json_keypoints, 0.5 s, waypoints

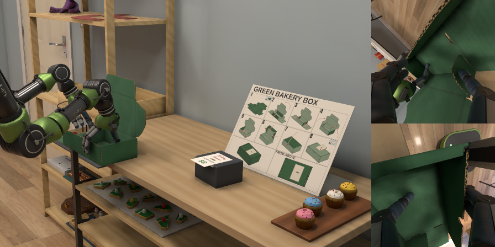R 536 -40 33, -26 11 -96, -96 9 28, 78, tips 0 -47 145, 12 48 147, -12 48 147. L 560 101 85, -4 -69 -72, 73 47 -49, 101, tips 0 61 146, 12 -58 147, -12 -57 147. Base. Camera -259 -1477 614, 62 74 -28, 77 -64 1
{"right": {"points": [567.4, -53.2, 147.5, 582.3, -44.4, 19.1, 489.0, -35.2, 46.0], "thumb": [0.0, -46.9, 145.5], "index": [11.5, 47.6, 146.8], "middle": [-11.5, 47.9, 146.6]}, "left": {"points": [565.0, 183.8, 171.8, 604.1, 129.3, 55.3, 515.4, 72.5, 115.1], "thumb": [0.0, 60.6, 145.8], "index": [11.5, -57.7, 146.7], "middle": [-11.5, -57.4, 147.0]}, "base": [0.0, 0.0, 0.000]}

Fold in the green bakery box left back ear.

{"right": {"points": [572.2, -54.3, 129.4, 593.2, -45.6, -4.1, 474.9, -34.7, 37.2], "thumb": [0.0, -75.0, 140.5], "index": [11.5, 48.0, 146.8], "middle": [-11.5, 48.1, 147.0]}, "left": {"points": [586.3, 135.8, 169.0, 623.1, 79.3, 53.6, 536.7, 25.3, 112.5], "thumb": [0.0, 57.6, 145.8], "index": [11.5, -58.2, 147.3], "middle": [-11.5, -57.4, 146.5]}}
